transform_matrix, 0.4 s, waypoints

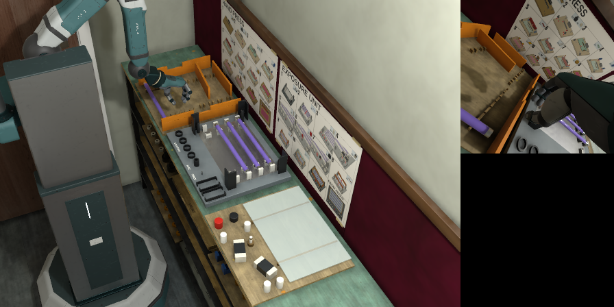R 73 -434 959, 0 -12 -99, 0 -99 12, 23, tips 15 28 124, 22 66 125, 5 66 125. Base. Camera -1513 65 2225, 67 -30 -68, -41 -91 0
matrix: 1.000 -0.004 -0.001 0.073 -0.004 -0.993 -0.121 -0.434 -0.001 0.121 -0.993 0.959; gripper: 0.023; thumb: 0.015 0.028 0.124; index: 0.022 0.066 0.125; middle: 0.005 0.066 0.125
base: 0.000 0.000 0.000

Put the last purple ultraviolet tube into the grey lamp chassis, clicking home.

matrix: 1.000 -0.005 -0.003 0.073 -0.006 -0.993 -0.121 -0.434 -0.002 0.121 -0.993 0.959
base: 0.105 0.000 0.002
